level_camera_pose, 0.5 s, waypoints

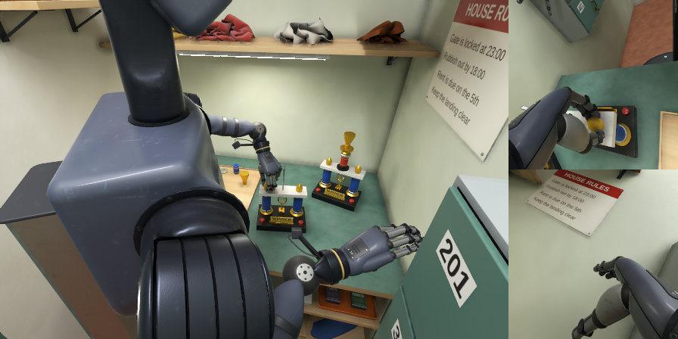R 294 465 380, 81 54 22, 52 -84 14, 96, tips 15 -12 123, 21 106 124, 4 106 125, -13 107 122, -28 104 102. L 42 635 837, 0 100 0, -47 0 88, 19, tips 17 -30 124, 23 -63 125, 6 -64 125, -10 -42 57, -22 -42 52. Base. Camera 1602, -1 55 83, 100 1 0
R574616345581554522552416514096t500500500i500500500m500500500r500500500l500500500 L511659459500600500453500588019t500500500i500500500m500500500r500500500l500500500 B500500500

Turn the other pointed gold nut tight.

R573616345581554522552416514096 L511658459500600500450500587015m500500499l501501500
